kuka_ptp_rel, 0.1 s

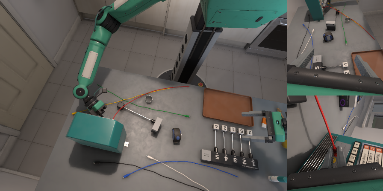R joints -14 50 5 71 125 -59 -25, 472 -550 862, 61 65 -46, 11 50 86, 10. L joints 27 24 -32 99 84 -83 101, 520 44 1008, -17 -79 -59, -90 37 -24, 110. Torso joints 798. Base. Camera 690 -405 1662, -42 3 -91, 0 100 3

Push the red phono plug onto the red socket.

R: PTP_REL {A1 -0.04, A2 0.02, A3 0.02, A4 0.04, A5 -0.05, A6 0.00, A7 -0.11}
R: GRIP(22.0)
